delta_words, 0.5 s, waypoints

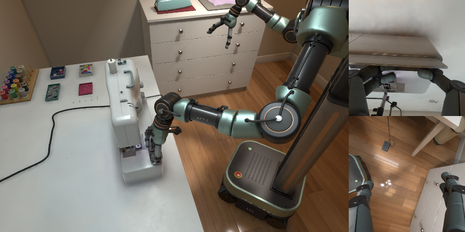R 257 636 1267, -43 90 -7, -61 -23 76, 126, tips 0 -75 146, 12 74 147, -12 74 147. L -88 711 512, -30 95 -8, 24 0 -97, 37, tips 0 27 130, 12 -26 131, -12 -27 131. Camera 1540, 0 71 70, 100 0 0

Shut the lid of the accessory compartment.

R right 0 L right 13 up 29 away 3 tipnear 3 tipleft 10 close 1t500500500i500500500m500500500
